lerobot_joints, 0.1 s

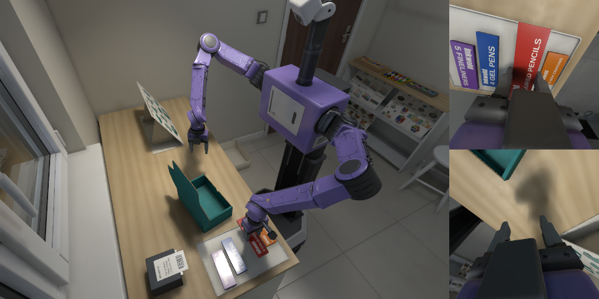R joints 129 37 28 116 -57 -55 15, 442 -217 903, 0 0 -100, 81 -59 0, 64. L joints 111 44 32 108 -73 -52 -26, 448 258 812, 1 -1 -100, -100 8 -1, 46. Torso joints 784. Base. Camera 812 597 1746, -39 -61 -69, -85 52 2
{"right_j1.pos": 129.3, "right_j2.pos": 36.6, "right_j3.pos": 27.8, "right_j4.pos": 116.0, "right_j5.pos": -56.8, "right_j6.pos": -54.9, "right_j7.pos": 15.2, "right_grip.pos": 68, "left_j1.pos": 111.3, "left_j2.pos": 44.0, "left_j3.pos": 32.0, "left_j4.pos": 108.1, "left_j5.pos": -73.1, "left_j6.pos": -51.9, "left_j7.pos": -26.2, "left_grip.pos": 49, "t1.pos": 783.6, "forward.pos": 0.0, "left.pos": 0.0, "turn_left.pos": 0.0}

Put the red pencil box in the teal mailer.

{"right_j1.pos": 129.1, "right_j2.pos": 36.6, "right_j3.pos": 27.9, "right_j4.pos": 115.8, "right_j5.pos": -56.7, "right_j6.pos": -54.9, "right_j7.pos": 15.0, "right_grip.pos": 68, "left_j1.pos": 113.8, "left_j2.pos": 37.3, "left_j3.pos": 36.2, "left_j4.pos": 107.4, "left_j5.pos": -64.7, "left_j6.pos": -56.5, "left_j7.pos": -21.2, "left_grip.pos": 41, "t1.pos": 783.4, "forward.pos": 0.0, "left.pos": 0.0, "turn_left.pos": 0.0}
